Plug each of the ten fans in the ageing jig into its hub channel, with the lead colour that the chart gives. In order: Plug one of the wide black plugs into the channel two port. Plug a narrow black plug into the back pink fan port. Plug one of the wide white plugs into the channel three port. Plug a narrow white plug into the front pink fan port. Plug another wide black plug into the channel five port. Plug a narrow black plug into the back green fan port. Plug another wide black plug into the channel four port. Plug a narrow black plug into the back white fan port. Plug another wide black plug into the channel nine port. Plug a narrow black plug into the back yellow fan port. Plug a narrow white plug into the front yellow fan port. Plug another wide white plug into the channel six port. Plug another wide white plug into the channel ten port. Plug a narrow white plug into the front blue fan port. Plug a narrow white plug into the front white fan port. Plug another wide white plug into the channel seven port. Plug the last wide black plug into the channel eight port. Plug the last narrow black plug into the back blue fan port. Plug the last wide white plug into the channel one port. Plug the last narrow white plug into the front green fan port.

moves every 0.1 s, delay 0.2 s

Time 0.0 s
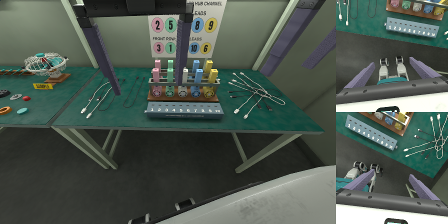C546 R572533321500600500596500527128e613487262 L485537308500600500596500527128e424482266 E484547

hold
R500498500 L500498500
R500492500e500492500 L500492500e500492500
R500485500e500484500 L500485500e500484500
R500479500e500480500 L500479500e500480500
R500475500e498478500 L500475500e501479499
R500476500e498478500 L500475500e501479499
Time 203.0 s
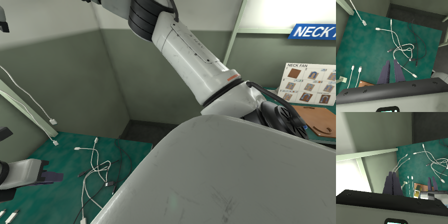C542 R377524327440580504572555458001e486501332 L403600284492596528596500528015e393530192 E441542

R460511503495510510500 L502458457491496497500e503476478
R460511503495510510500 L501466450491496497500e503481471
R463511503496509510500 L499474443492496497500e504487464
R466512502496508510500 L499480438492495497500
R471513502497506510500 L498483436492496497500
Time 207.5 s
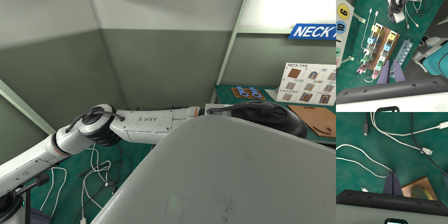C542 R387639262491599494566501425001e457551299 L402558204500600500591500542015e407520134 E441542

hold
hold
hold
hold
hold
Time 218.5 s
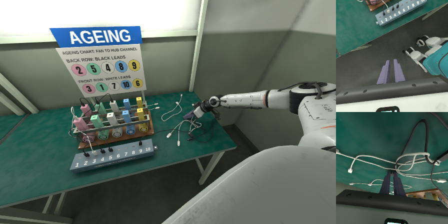C542 R527638394452580536440500420011e599546318 L400558250500600500600500495015e372520187 E469542

R492475504500498499500
R484473508498494497500
R476476510496488494500
R468479507495479490500
R465481502494472486500e449493530
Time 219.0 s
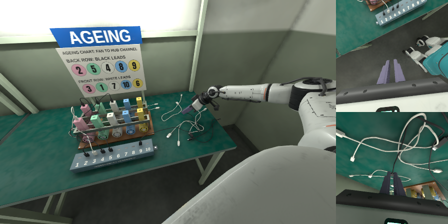C542 R521627396452582531446500416011e598544319 L400558250500600500600500495015e372520187 E469542

R465481495495468482500
R466479490497465480500
R467478488500464479500
R468477488502464480500
R469477490505464480500
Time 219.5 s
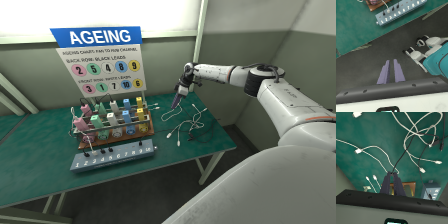C542 R502616394471596500501501400011e570540334 L400559250500600500600500495015e372520186 E469542

R468476492508464481500
R467475494511464482500
R466475495513464484500
R465475495515464486500
R464475496516465488500
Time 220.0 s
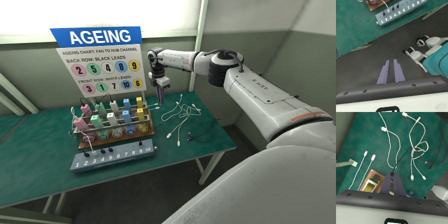C542 R484602390507599507566501425011e538531335 L400559250500600500600500495015e372520187 E469542

R462474497517465491500e489478493
R460475497518464494500
R462479500519465497500
R466486503518468499500
R473497507514474501500
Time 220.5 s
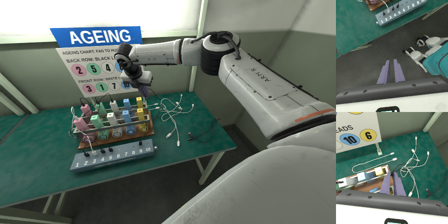C542 R463588388507588546599500485011e529520332 L400559250500600500600500495015e372520187 E469542

R481507510510480501500
R489513510506488501500
R496514508503495501500
R499511505501498501500
R500507502
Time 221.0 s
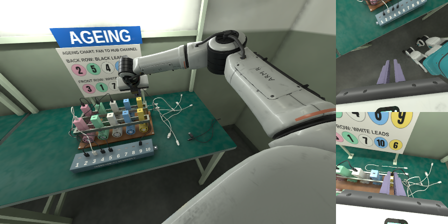C542 R452589392485577562597500523011e533520333 L400558250500600500600500495015e372520186 E469542

hold
hold
hold
hold
hold
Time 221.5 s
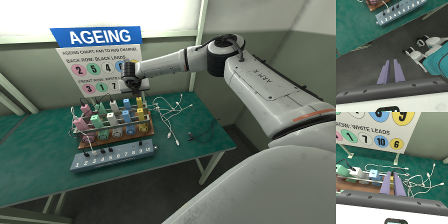C542 R452592393484576563597500524011e533522333 L400558250500600500600500495015e372520187 E469542

hold
hold
hold
hold
hold
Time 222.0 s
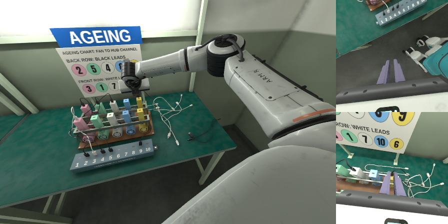C542 R452592393484576563597500524011e533522333 L400558250500600500600500495015e372520187 E469542

hold
hold
R499502501
R499505502
R499507502
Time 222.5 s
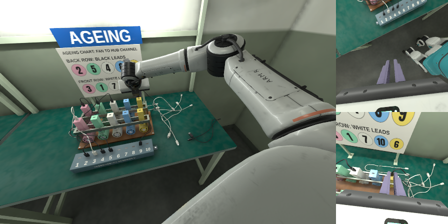C542 R452592393484576563597500524011e533522333 L400558250500600500600500495015e372520187 E469542

R500508501
R500509500
R500511500
R500515500
R500518500
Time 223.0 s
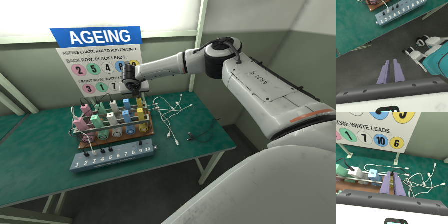C542 R451594394484576563597500524011e532523334 L400558250500600500600500495015e371520187 E469542

hold
hold
R500514500
R500509500
R500506500
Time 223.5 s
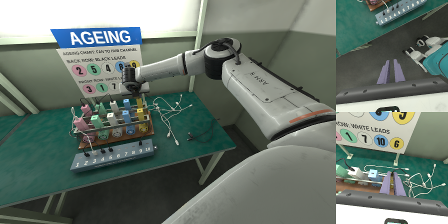C541 R451594395484574565597500524011e532524334 L400559250500600500600500495015e371520187 E469542

R500504500
R500503500
hold
hold
hold
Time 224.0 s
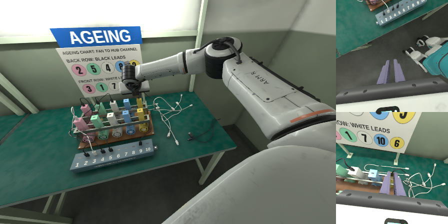C542 R451594394484576563597500524011e532523334 L400558250500600500600500495015e372520187 E469542

hold
hold
hold
hold
hold
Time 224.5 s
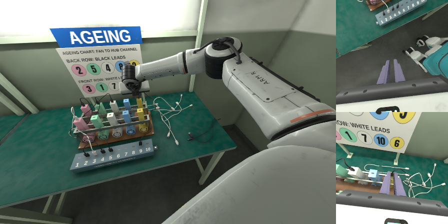C542 R451594394484576563597500524011e532523334 L400558250500600500600500495015e372520187 E469542

hold
hold
hold
hold
hold
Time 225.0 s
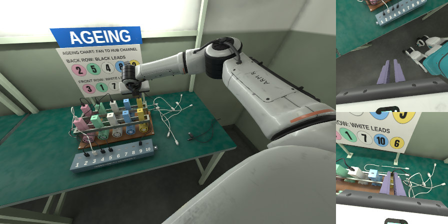C542 R451594394484576563597500524011e532523334 L400558250500600500600500495015e372520187 E469542

hold
hold
hold
hold
hold
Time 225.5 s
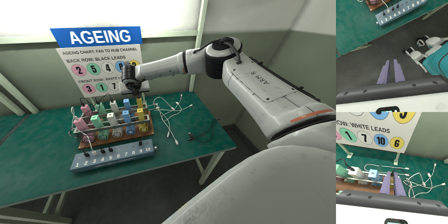C542 R451594394484576563597500524011e532523334 L400558250500600500600500495015e372520187 E469542

hold
hold
hold
hold
hold
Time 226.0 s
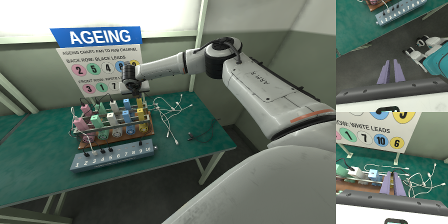C542 R451594394484576563597500524011e532523334 L400558250500600500600500495015e372520187 E469542

R501498500
R502495499
R502495499
R500499500
R500504500
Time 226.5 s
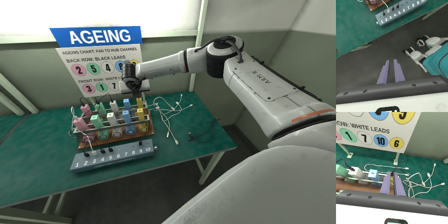C542 R452593393484576563597500524011e533523333 L400558250500600500600500495015e372520186 E469542

R500508500
R500509500
R500511499
R500515499
R501516499
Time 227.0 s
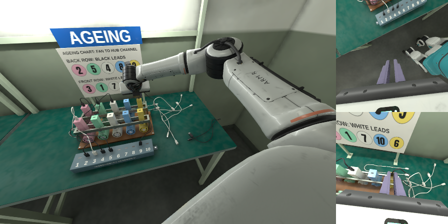C542 R452594394484575564597500524011e533523334 L400558250500600500600500495015e372520187 E469542

R501515500
hold
R501508499
R501503499
R501500499
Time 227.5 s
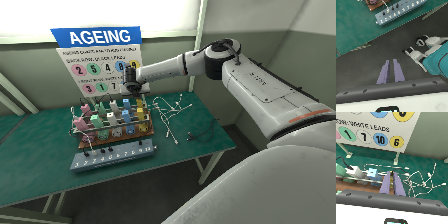C542 R452596394484575564597500524011e532524334 L400558250500600500600500495015e371520187 E469542

R501498499
R501497499
hold
hold
R501497499500500500517
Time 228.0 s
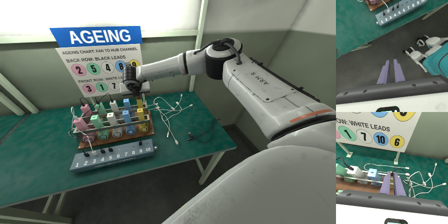C542 R452596394484576563597500525011e533524333 L400558250500600500600500495015e372520186 E469542

hold
hold
hold
hold
hold
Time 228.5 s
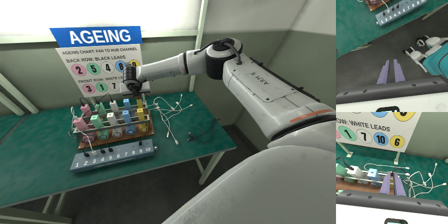C542 R452595394484576562597500525021e533524333 L400558250500600500600500495015e372520186 E469542

R500498499
R501494495
R503487489
R505478482499500499500
R509473477496500498500
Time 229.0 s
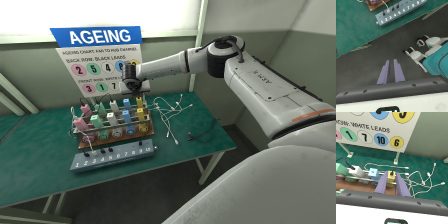C542 R452593392484576563597500525028e534523334 L400558250500600500600500495015e372520186 E469542

R515472474491499498500
R526477472485498496500
R537484472480497494500
R546493472477497493500e532493499
R552501471475497492500
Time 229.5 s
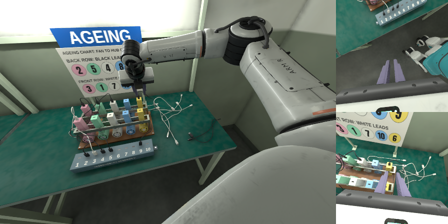C542 R462579378486586549596500527028e543514333 L400558250500600500600500495015e372520187 E469542

R552509472474496492500
R548518475474496492500
R540531479475496491500
R531543482475496490500
R525551485475497490500
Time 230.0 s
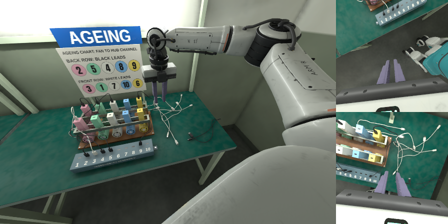C542 R488584364497600505594501533028e559515333 L400558250500600500600500495015e372520187 E469542

R521554487477497490500
R518551488480497491500
R516545490484497492500e474529501
R512536493489498495500e480523499
R508524496494499497500
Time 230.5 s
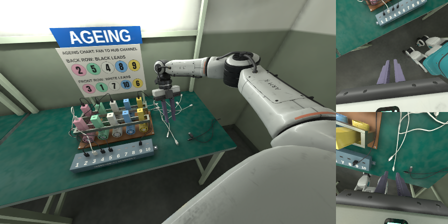C542 R501611356516591462592500539028e550532336 L400558250500600500600500495015e372520186 E469542

R505513498
R502505499500500499500
R500500500500500500500
hold
hold
